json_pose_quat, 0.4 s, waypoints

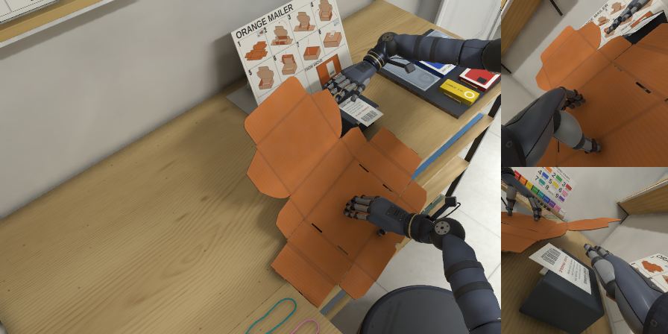R 544 -323 907, 18 43 -88, 34 81 47, 29, tips 56 104 74, 27 144 97, 4 153 102, -18 145 97, -39 121 88. L 364 15 865, 43 -12 -89, -88 17 -45, 84, tips 15 3 125, 21 -96 125, 4 -96 125, -12 -97 122, -28 -97 106. Base. Camera 327 741 1855, 29 -58 -76, -89 -45 0
{"right": {"position": [0.544, -0.323, 0.907], "rotation": [0.045, 0.191, 0.951, 0.237], "gripper": 0.029, "thumb": [0.056, 0.104, 0.074], "index": [0.027, 0.144, 0.097], "middle": [0.004, 0.153, 0.102], "ring": [-0.018, 0.145, 0.097], "little": [-0.039, 0.121, 0.088]}, "left": {"position": [0.364, 0.015, 0.865], "rotation": [0.134, -0.616, 0.753, -0.188], "gripper": 0.084, "thumb": [0.015, 0.003, 0.125], "index": [0.021, -0.096, 0.125], "middle": [0.004, -0.096, 0.125], "ring": [-0.012, -0.097, 0.122], "little": [-0.028, -0.097, 0.106]}, "base": [0.000, 0.000, 0.000]}

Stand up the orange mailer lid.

{"right": {"position": [0.562, -0.270, 0.907], "index": [0.027, 0.144, 0.096], "little": [-0.040, 0.122, 0.085]}, "left": {"position": [0.364, 0.016, 0.865], "rotation": [0.135, -0.616, 0.753, -0.188], "thumb": [0.015, 0.003, 0.124], "little": [-0.028, -0.098, 0.106]}}
